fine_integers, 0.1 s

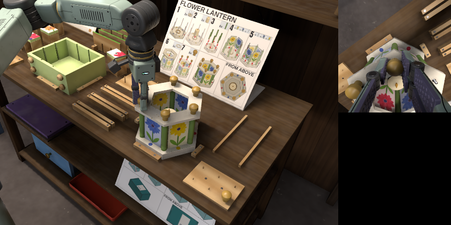R 516 -300 161, 0 0 -100, 84 54 0, 23. Camera -140 -526 701, 75 17 -64, 25 -97 4
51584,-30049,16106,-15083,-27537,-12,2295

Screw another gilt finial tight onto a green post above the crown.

51573,-30079,16116,-17882,-25809,-15,4
